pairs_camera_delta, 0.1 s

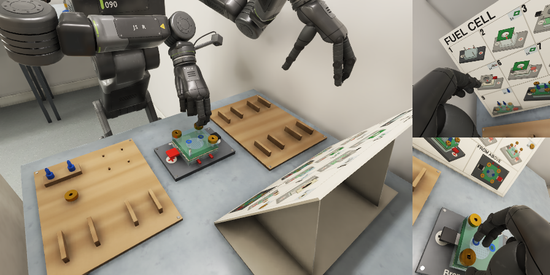R -22 -58 634, -2 77 64, 37 60 -71, 36, tips 15 21 124, 24 72 125, 6 72 125, -10 40 66, -21 39 59. L 236 -146 516, -3 77 64, -80 -40 44, 96, tips 15 12 123, 21 -106 124, 4 -106 125, -13 -107 122, -28 -105 102. Base. Camera 446, 3 -77 -64

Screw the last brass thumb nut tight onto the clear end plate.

R: position x=-21 y=+11 z=-12 rotation rx=+0.0 ry=+0.9 rz=+0.9 thumb thumb_x=+0 thumb_y=+0 thumb_z=+0 index index_x=+0 index_y=+0 index_z=+0 middle middle_x=+0 middle_y=+0 middle_z=+0 ring ring_x=+0 ring_y=+0 ring_z=+0 little little_x=+0 little_y=+0 little_z=-1 | L: position x=+0 y=+0 z=+0 thumb thumb_x=+0 thumb_y=+0 thumb_z=+0 index index_x=+0 index_y=+0 index_z=+0 middle middle_x=+0 middle_y=+0 middle_z=+0 ring ring_x=+0 ring_y=+1 ring_z=+0 little little_x=+0 little_y=+0 little_z=+0 | base forward=+0 left=+0 turn_left=+0.0
